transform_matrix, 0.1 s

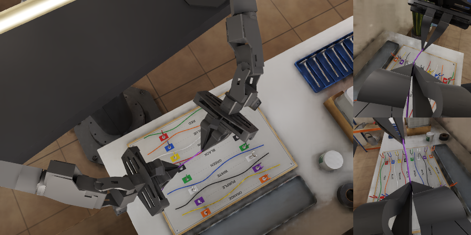R 484 8 936, 20 75 -63, 98 -15 14, 1. L 492 90 973, 24 -70 -67, -97 -10 -24, 1. Camera 578 -54 1692, -24 18 -95, 63 78 -1
right matrix: -0.013 0.979 0.201 0.484 0.645 -0.146 0.750 0.008 0.764 0.139 -0.630 0.936; gripper: 0.001
left matrix: -0.101 -0.966 0.238 0.492 -0.706 -0.099 -0.702 0.090 0.701 -0.238 -0.672 0.973; gripper: 0.001

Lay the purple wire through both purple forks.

right matrix: -0.012 0.979 0.201 0.484 0.645 -0.146 0.750 0.008 0.764 0.139 -0.630 0.936; gripper: 0.000
left matrix: -0.122 -0.967 0.223 0.493 -0.782 -0.044 -0.621 0.091 0.611 -0.250 -0.751 0.973; gripper: 0.000
